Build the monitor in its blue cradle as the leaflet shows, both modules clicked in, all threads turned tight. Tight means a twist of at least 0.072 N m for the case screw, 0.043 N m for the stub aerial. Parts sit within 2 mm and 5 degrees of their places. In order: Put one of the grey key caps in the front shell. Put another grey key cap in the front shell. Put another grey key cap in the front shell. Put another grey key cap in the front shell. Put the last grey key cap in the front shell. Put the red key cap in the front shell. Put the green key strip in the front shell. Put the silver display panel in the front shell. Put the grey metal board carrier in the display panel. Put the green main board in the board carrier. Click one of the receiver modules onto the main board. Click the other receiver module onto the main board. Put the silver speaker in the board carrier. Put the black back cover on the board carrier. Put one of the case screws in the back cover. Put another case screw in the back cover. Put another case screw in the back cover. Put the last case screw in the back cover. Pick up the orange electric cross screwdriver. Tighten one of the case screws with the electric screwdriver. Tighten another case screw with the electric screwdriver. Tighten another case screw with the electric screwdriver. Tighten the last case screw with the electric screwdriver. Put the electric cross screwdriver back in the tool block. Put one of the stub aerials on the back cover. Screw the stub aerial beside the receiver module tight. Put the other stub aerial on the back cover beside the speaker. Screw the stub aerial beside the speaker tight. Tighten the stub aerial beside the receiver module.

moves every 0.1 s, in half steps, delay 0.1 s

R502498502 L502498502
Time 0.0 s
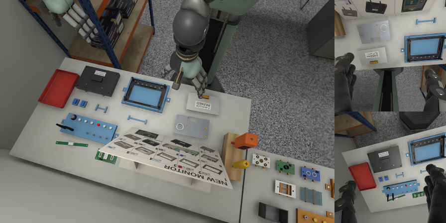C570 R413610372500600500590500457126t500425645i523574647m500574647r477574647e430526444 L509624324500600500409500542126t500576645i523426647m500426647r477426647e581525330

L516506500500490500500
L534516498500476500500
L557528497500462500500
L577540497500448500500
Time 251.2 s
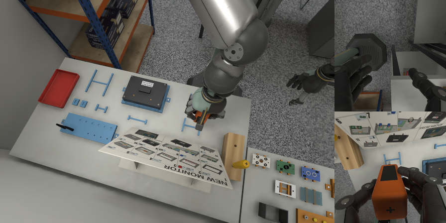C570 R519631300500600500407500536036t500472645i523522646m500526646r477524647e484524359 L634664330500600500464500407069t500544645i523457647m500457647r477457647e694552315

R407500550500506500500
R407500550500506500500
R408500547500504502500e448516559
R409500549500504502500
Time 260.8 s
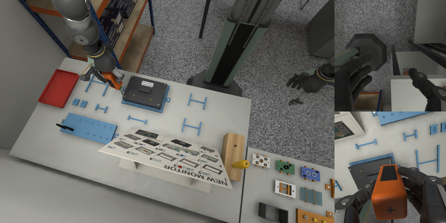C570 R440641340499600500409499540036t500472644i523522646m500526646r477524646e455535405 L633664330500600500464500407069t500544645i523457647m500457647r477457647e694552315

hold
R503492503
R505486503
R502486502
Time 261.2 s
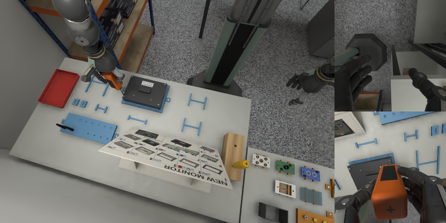C570 R440640340499600500408499540036t500472644i523522646m500526646r477524646e455535405 L633664330500600500464500407069t500544645i523457647m500457647r477457647e694552315

hold
hold
hold
R504486501
R505478505
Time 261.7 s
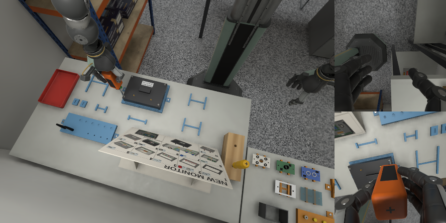C570 R440640340499600500408499540036t500472644i523522646m500526646r477524646e455535406 L633664330500600500464500407069t500544645i523457647m500457647r477457647e694552315

R510478524500506500500
R517484547500512500500
R522488569500516500500
R527492582500520502500
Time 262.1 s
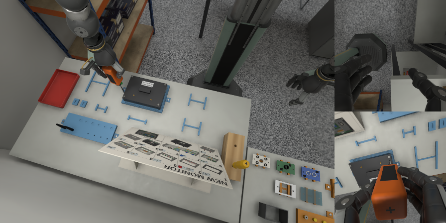C570 R442636346499600500411499545036t500472644i523522646m500526646r477524646e453536416 L633664330500600500464500407069t500544645i523457647m500457647r477457647e694552315

R527496584500522502500
R528500578500522500500
R522504563500518500500
R516504544500512500500
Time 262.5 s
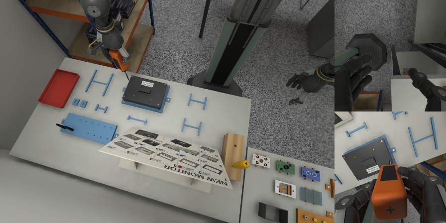C570 R448637364498600500419499559036t500472644i523522646m500526646r477524646e453541434 L633664330500600500464500407069t500544645i523457647m500457647r477457647e694552315

R511502522
R506498507
R502496502500500500500
hold
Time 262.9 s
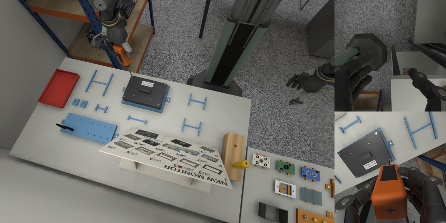C570 R449638368498600500422499562036t500472644i523522646m500526646r477524646e454542437 L633664330500600500464500407069t500544645i523457647m500457647r477457647e694552315

hold
R505502503t500529489i500485495r500483494
R505508503
R504508501
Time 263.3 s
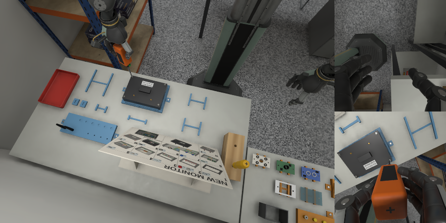C570 R449639368498600500422499562036t500472644i523522646m500526646r477524646e454542437 L633664330500600500464500407069t500544645i523457647m500457647r477457647e694552315

R502504502
R502500502
hold
hold
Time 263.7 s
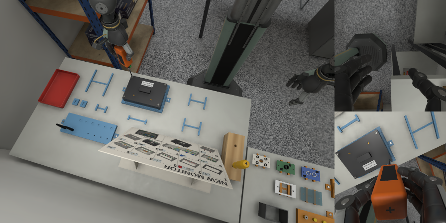C570 R449640368498600500422499562036t500472645i523522646m500526646r477524646e454542436 L633664330500600500464500407069t500544645i523457647m500457647r477457647e694552315

R502502502
R502506502
R503506503
R503506503
hold
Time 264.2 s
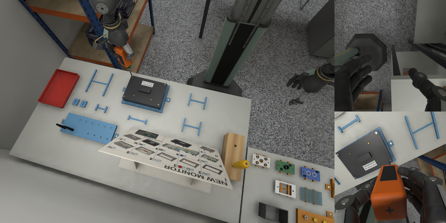C570 R449640368498600500422499562036t500472645i523522646m500526646r477524646e454542436 L634664330500600500464500407069t500544645i523457647m500457647r477457647e694552315

hold
R501506504
hold
hold
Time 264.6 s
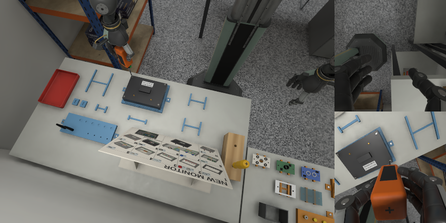C570 R449641368498600500422499562036t500472645i523522646m500526646r477524646e454542436 L633664330500600500464500407069t500544645i523457647m500457647r477457647e694552315

R501508506
hold
hold
hold
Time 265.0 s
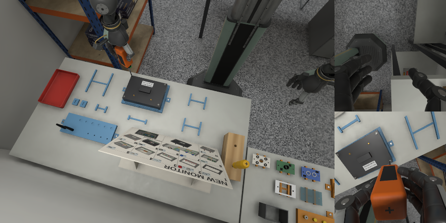C570 R449641368498600500422499562036t500472645i523522646m500526646r477524646e454542436 L634664330500600500464500407069t500544645i523457647m500457647r477457647e694552315

hold
hold
hold
hold
